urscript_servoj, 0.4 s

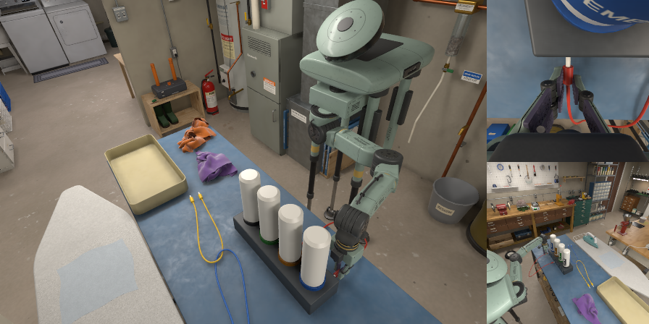R joints -81 98 81 70 -94 -101 13, 653 447 42, 0 0 -100, -5 -100 0, 13. Torso joints 604. Base. Camera 1136 698 922, -42 -65 -64, -79 61 -9
servoj([-1.4224, 1.7090, 1.4196, 1.2173, -1.6482, -1.7633, 0.2343])
rq_move(228)
set_torso([0.604])
set_base([0.000, 0.000, 0.0000])

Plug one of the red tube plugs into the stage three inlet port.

servoj([-1.3840, 1.7084, 1.4214, 1.1734, -1.6385, -1.7632, 0.2420])
rq_move(254)
set_base([0.000, 0.000, 0.0002])
